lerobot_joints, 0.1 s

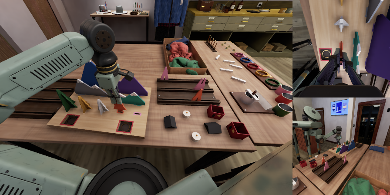R joints -61 107 62 124 59 102 50, 562 -35 969, 0 0 -100, 87 -50 0, 5. Torso joints 579. Base. Camera 229 -31 1309, 63 -27 -73, -39 -92 0
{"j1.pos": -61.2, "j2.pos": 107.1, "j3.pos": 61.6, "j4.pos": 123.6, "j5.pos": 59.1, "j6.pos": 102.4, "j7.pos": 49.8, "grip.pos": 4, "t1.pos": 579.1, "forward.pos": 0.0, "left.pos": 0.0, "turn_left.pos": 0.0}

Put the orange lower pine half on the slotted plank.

{"j1.pos": -61.5, "j2.pos": 106.8, "j3.pos": 62.4, "j4.pos": 124.2, "j5.pos": 59.9, "j6.pos": 101.9, "j7.pos": 50.0, "grip.pos": 0, "t1.pos": 579.0, "forward.pos": 0.0, "left.pos": 0.0, "turn_left.pos": 0.0}
